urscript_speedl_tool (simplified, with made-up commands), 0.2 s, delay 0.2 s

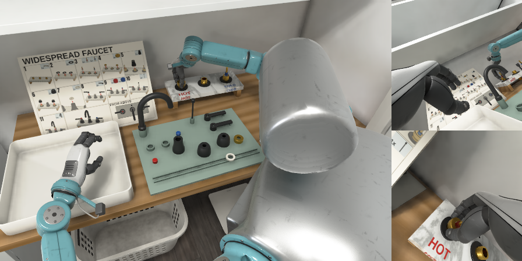R -56 620 944, 0 100 0, -37 0 93, 27, tips 15 26 124, 22 65 125, 4 71 126. L -265 562 508, 16 52 84, 8 84 -53, 40, tips 15 -19 124, 21 -75 125, 4 -74 125. Base. Camera 709, 1 69 73, 100 -2 0

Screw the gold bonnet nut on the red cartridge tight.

right: speedl(in_tool([0.000, -0.002, 0.003, 0.00, 0.00, -0.20]), a=5)
right: rq_move(164)
right: set_thumb([-0.002, -0.019, 0.001])
right: set_index([-0.002, 0.022, 0.002])
right: set_middle([0.000, 0.017, 0.000])
left: speedl(in_tool([0.000, 0.000, 0.000, 0.00, 0.00, 0.00]), a=5)
left: rq_move(148)
left: set_thumb([0.000, 0.000, 0.000])
left: set_index([0.000, 0.000, 0.000])
left: set_middle([0.000, 0.000, 0.000])
set_base([0.000, 0.000, 0.00])
